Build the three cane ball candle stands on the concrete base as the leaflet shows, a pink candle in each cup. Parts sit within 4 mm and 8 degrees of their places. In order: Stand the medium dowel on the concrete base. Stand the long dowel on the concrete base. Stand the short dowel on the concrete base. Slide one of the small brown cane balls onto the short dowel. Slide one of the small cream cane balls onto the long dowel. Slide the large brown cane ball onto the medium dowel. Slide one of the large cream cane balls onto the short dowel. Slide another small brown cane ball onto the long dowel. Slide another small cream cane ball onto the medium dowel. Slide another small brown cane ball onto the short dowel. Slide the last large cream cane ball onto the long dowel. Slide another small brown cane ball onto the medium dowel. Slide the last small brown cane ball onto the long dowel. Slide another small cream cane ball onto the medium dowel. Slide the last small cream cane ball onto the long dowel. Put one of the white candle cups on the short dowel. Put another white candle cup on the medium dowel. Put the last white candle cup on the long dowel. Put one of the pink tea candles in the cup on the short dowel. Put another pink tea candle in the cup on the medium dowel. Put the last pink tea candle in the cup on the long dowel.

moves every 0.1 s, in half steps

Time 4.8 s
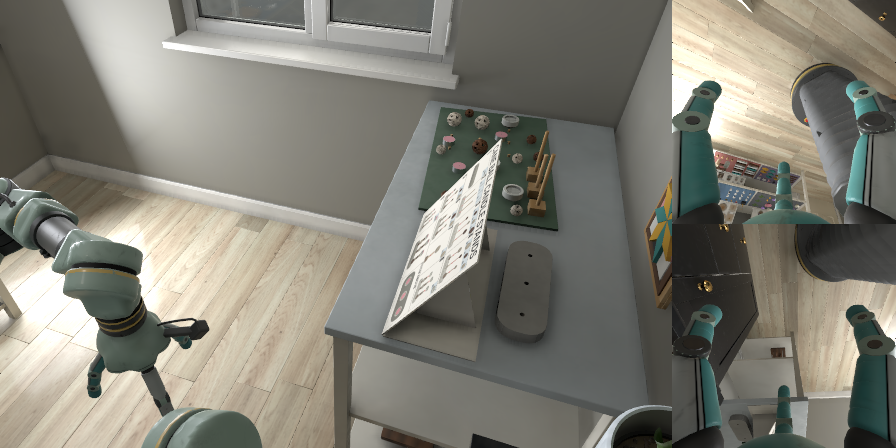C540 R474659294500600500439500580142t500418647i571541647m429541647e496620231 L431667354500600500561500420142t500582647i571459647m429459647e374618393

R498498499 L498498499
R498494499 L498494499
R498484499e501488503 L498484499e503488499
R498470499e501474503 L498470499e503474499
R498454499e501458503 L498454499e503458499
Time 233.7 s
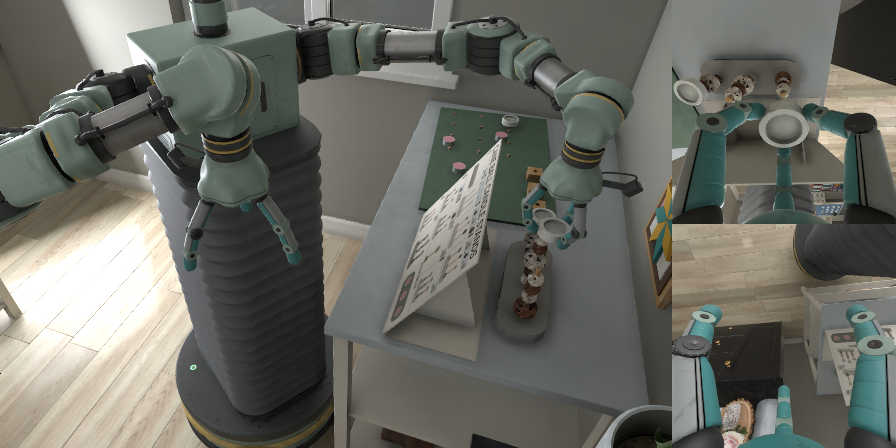C540 R466622384500600500581500558142t500418647i571541647m429541647e401582365 L597648421500600499516499401048t500532646i528484646m473484646e572590488

L495526503
L495552503
L496572505
L497578504
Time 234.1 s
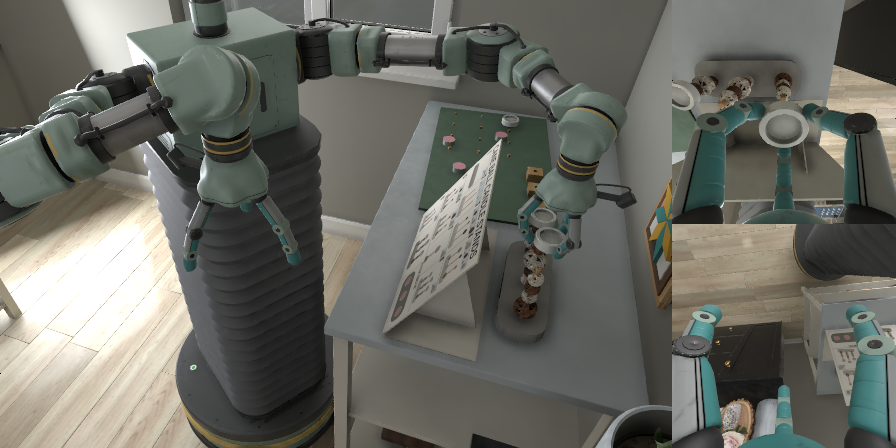C540 R466622384500600500581500558142t500418647i571541647m429541647e401582365 L596656421500600500516500401048t500532646i528484646m473484646e573594488

L496570502
L496550502
L496532502
L496514502
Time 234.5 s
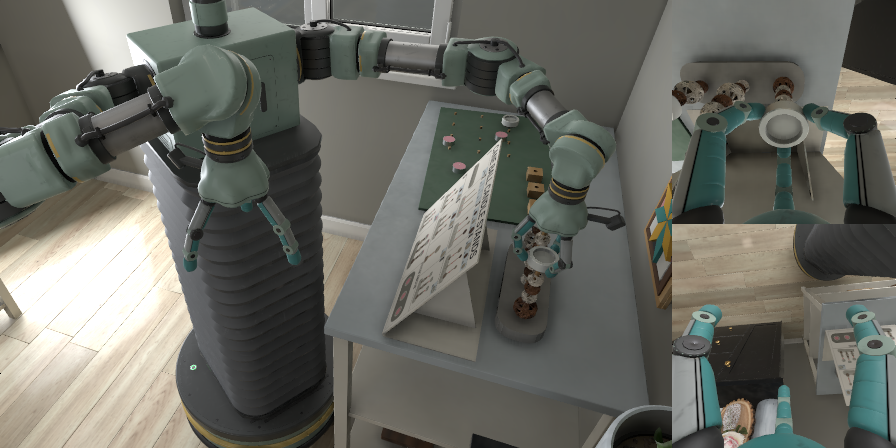C540 R466622384500600500581500558142t500418647i571541647m429541647e401582365 L596666421500600500516500401048t500532646i528484646m473484646e573600488

hold
hold
hold
L499502503
L499508503
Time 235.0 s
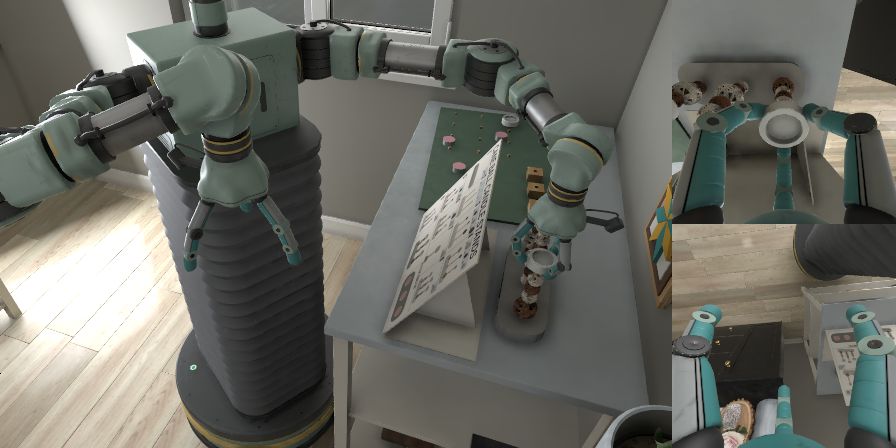C540 R466622384500600500581500558142t500418647i571541647m429541647e402582365 L596667421500600499516499401048t500532646i528484646m473484646e573601488

L499512503
L497514504
L496512502
L496510502
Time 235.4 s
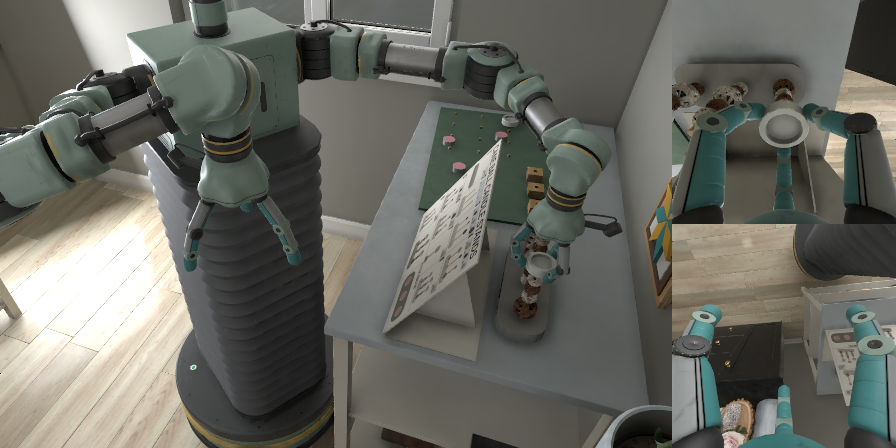C540 R466622384500600500581500558142t500418647i571541647m429541647e402582365 L597670421500600499516499401048t500532646i528484646m473484646e573602488

hold
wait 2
Lt500492498i490505497m510506497
L496494502t500497499i497502499m503502499
Lt500501500i501500500m499500500
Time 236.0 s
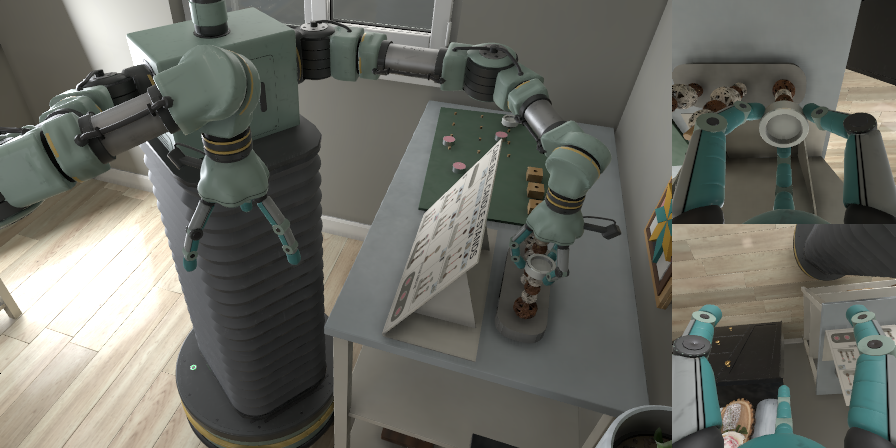C540 R466622384500600500581500558142t500418647i571541647m429541647e402582365 L596671421500600499516499401048t500532646i528484646m472484646e573603488

Lt500502500i502499500m498499500
L499496503502500499500t500503500i503499500m497498500
Lt500504500i503498500m497498500
L496496502t500512500i510494500m489494500
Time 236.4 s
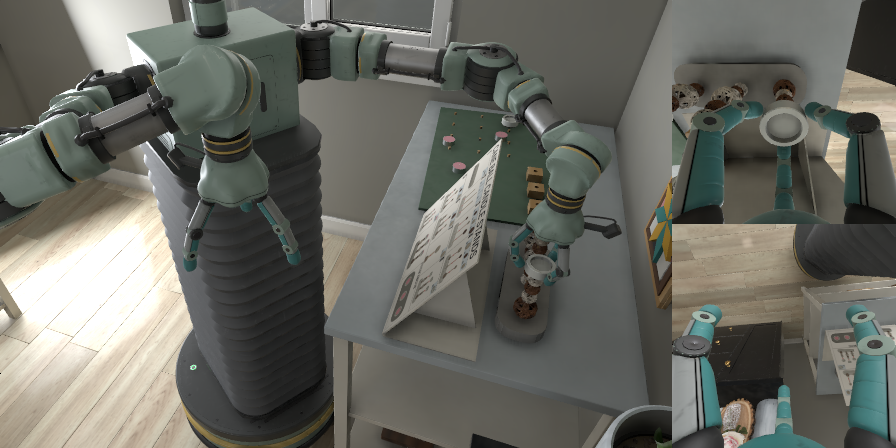C540 R466622384500600500581500558142t500418647i571541647m429541647e402582365 L597671421500600500516500401056t500536646i532483646m469482647e573602488

L496492502t500512500i510494500m489494500
L496482502
L497468504i504497500
L500450504
